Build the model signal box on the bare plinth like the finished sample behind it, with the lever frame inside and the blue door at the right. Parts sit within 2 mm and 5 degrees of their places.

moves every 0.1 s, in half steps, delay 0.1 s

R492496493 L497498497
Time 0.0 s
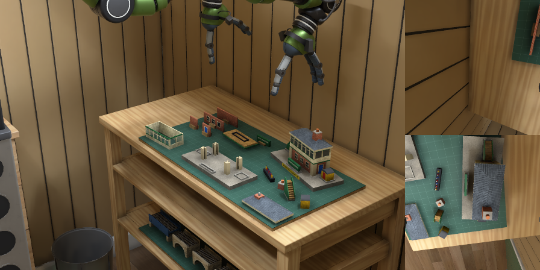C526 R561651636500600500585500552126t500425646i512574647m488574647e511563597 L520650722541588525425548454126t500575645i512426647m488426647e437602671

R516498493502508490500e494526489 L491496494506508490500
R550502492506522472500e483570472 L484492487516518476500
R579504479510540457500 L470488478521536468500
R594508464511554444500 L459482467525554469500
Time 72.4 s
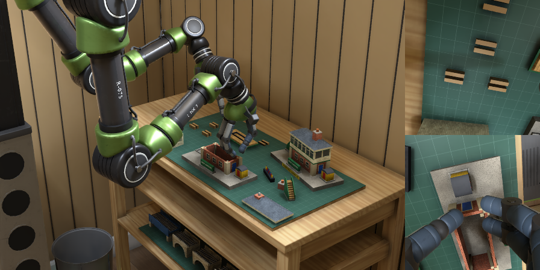C526 R525689616493600497411492455017t500482645i512516646m488516646e454662555 L506693699499600501565501424126t500575645i512426646m488426647e423651666

R599496418504534491500 L597522394500520500500
R595502421502532490500 L594526397501520498500
R586508428502528490500 L582532410501518498500
R572512438501524492500 L566538425499516497500
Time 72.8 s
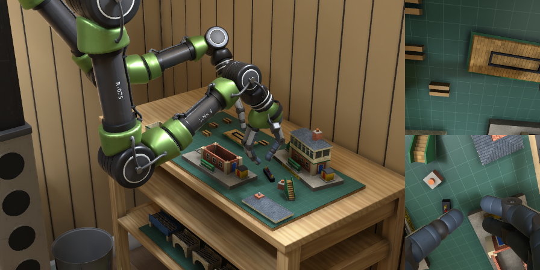C526 R540689604497600500404497471017t500482645i512516646m488516646e456662556 L521698682499600501556502417126t500575645i512426646m488426647e433647662

R546510458500516494500 L542528452
R524506477500510496500 L521516474
hold
hold
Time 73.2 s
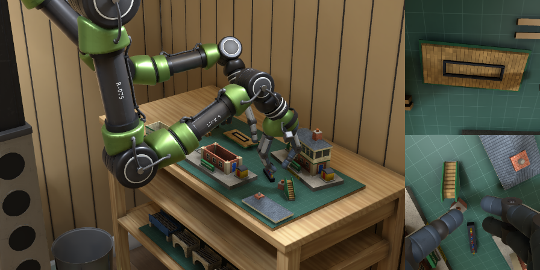C526 R546690599500600500402500479017t500482645i512516646m488516646e457662556 L527702676499600501552501415126t500575645i512426646m488426647e437645661

L498498499500500500500
hold
hold
hold
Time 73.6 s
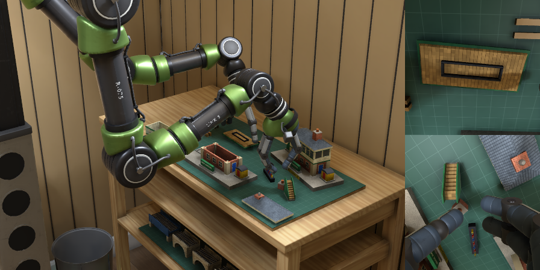C526 R546690599500600500402500479017t500482645i512516646m488516646e457662556 L527702676499600501552501415126t500575645i512426646m488426647e437645661

hold
L496498500
R496498500 L495498502
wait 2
R497498501
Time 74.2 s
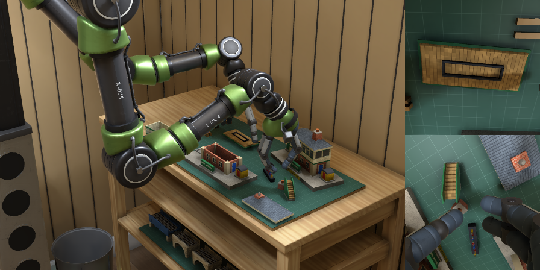C526 R546690599500600500402500479017t500482645i512516646m488516646e457662556 L527702676499600501552501415126t500575645i512426646m488426647e437645661

hold
hold
L500510500
L499520502501500498500
L499528502
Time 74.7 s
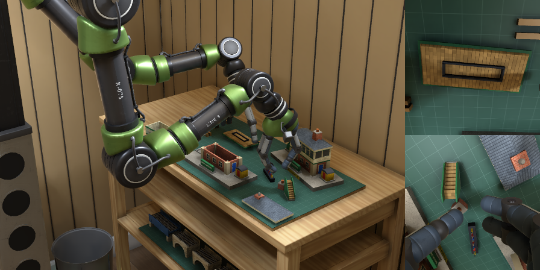C526 R546690599500600500402500479017t500482645i512516646m488516646e457662556 L527703677499600501552501415126t500575645i512426646m488426647e437645661

L497530501
L498526499
L498518499
hold
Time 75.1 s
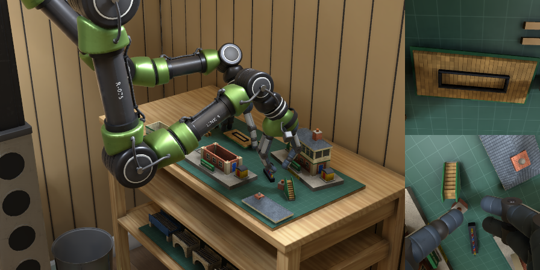C526 R546690599500600500402500479017t500482645i512516646m488516646e457662556 L527707677500600501552501415126t500575645i512426646m488426647e437645661

hold
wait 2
Lt500495500i500505500m500505500
Lt500494500i500506500m500510500
Lt500494500i500505500m500505500
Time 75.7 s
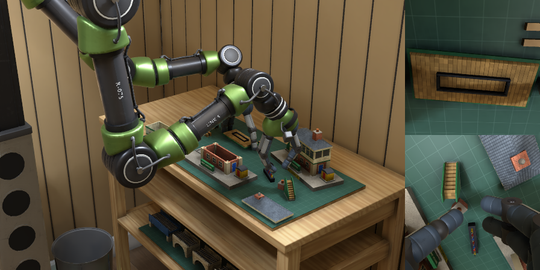C526 R546690599500600500402500479017t500482645i512516646m488516646e457662556 L527708677500600501552501415123t500571645i512430647m488431647e437645661

Lt500495500i500505500m500504500
Lt500498501i500501500m500501500
Lt500495502i500503501m500504501
L498496499t500493502i500504501m500505501
L497478497i500505502
L494458489500498500500i500505501m500506501
